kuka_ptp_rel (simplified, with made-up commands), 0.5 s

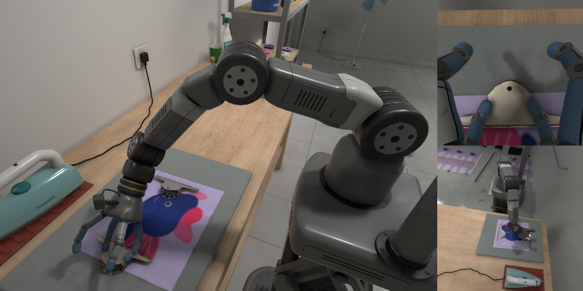R joints -17 67 75 71 49 8, 459 307 71, 0 74 -67, 70 -48 -53, 84, tips 0 -59 123, 58 0 123, 0 39 124, -41 0 124. Torso joints 328. Camera 140 502 585, 30 -74 -60, -92 -40 3

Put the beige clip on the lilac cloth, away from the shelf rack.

PTP_REL {A1 0.27, A2 -9.48, A3 8.47, A4 -0.16, A5 -0.07, A6 1.57}
GRIP(110.8)
SET_thumb({thumb_x 0.0, thumb_y -0.7, thumb_z 0.2})
SET_index({index_x 3.4, index_y 0.0, index_z 0.1})
SET_middle({middle_x 0.0, middle_y 32.2, middle_z -0.9})
SET_ring({ring_x -28.2, ring_y 0.0, ring_z -0.4})
